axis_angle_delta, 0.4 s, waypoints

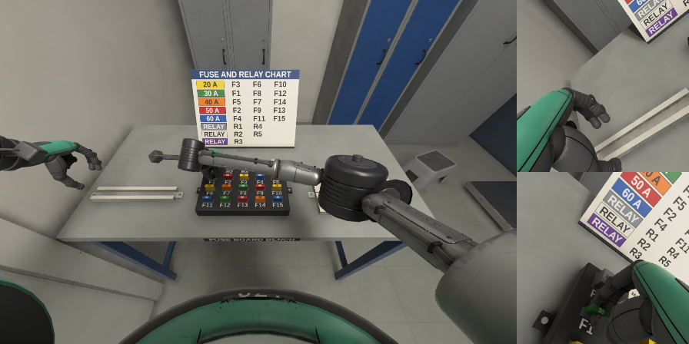R 485 162 66, 0 0 -100, 100 -3 0, 4, tips 15 36 124, 24 55 126, 6 56 124, -10 43 56, -22 42 51. L 384 447 185, 0 0 -100, -100 1 0, 47, tips 15 -15 124, 24 -78 126, 7 -78 125, -10 -40 66, -22 -39 60. Base. Head 0 49. Camera 89 0 554, 64 0 -77, 0 -100 0

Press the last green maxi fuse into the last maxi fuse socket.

right position: 0.0 0.0 -1.0; rotation: -0.16 -0.80 0.58 0.4; gripper: 0.0; thumb: 0.4 2.5 -1.1; index: -0.4 -1.5 -0.6; middle: -0.1 -1.1 -0.5; ring: 0.0 -0.1 0.1; little: 0.0 0.0 0.1
left position: 0.1 0.0 -0.1; rotation: -0.37 0.28 0.89 0.7; gripper: 4.7; thumb: 0.0 0.0 0.0; index: 0.0 0.0 0.0; middle: 0.0 0.0 0.0; ring: 0.0 0.0 -0.1; little: 0.0 0.0 0.0
base: 0.0 0.0 0.0
